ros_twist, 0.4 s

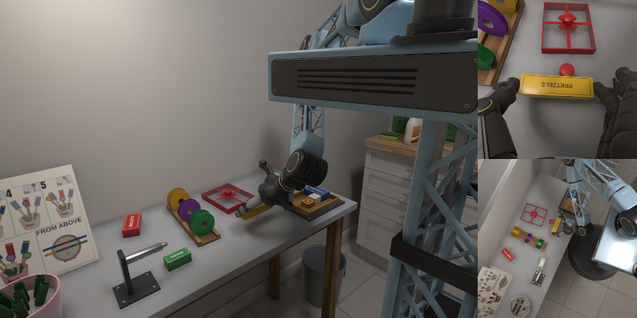R 443 28 75, 72 -1 -69, -1 -100 0, 118, tips 0 -73 176, 30 99 174, 0 69 179, -30 101 174. Camera -184 576 546, 75 -57 -34, -62 -78 -5

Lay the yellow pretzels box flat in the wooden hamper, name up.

twist: {linear: {x: -0.031, y: -0.223, z: 0.047}, angular: {x: 0.00, y: 0.00, z: -0.02}}
gripper: {position: 0.104}
thumb: {thumb_x: 0.000, thumb_y: 0.000, thumb_z: 0.000}
index: {index_x: 0.000, index_y: -0.006, index_z: 0.003}
middle: {middle_x: 0.000, middle_y: 0.000, middle_z: 0.000}
ring: {ring_x: 0.000, ring_y: -0.004, ring_z: 0.000}
